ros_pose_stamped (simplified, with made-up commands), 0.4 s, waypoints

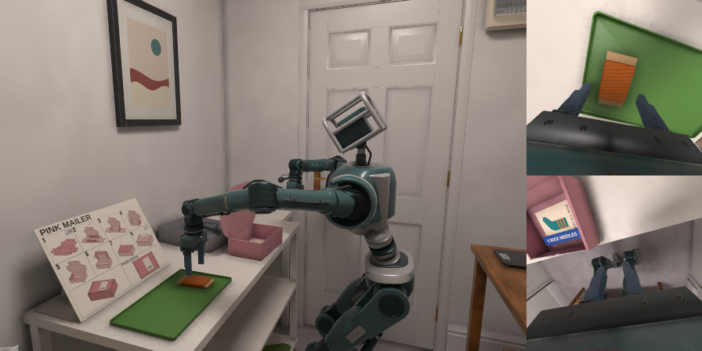R 353 -209 152, 1 26 -97, -8 -96 -26, 30. L 549 370 70, 1 0 -100, -7 100 0, 81. Base. Camera -57 1318 574, 34 -93 -17, -94 -34 -1
right_pose: {position: {x: 0.3534, y: -0.2087, z: 0.1523}, orientation: {x: -0.991, y: 0.039, z: -0.002, w: 0.129}}
right_gripper: {position: 0.0301}
left_pose: {position: {x: 0.5491, y: 0.3696, z: 0.0699}, orientation: {x: -0.033, y: 0.999, z: 0.001, w: 0.003}}
left_gripper: {position: 0.0815}
base: {forward: 0.0000, left: 0.0000, turn_left: 0.000}

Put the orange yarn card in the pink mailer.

right_pose: {position: {x: 0.3536, y: -0.2088, z: 0.1523}, orientation: {x: -0.991, y: 0.039, z: -0.002, w: 0.129}}
left_pose: {position: {x: 0.5474, y: 0.3733, z: 0.0179}, orientation: {x: -0.037, y: 0.999, z: 0.001, w: 0.003}}
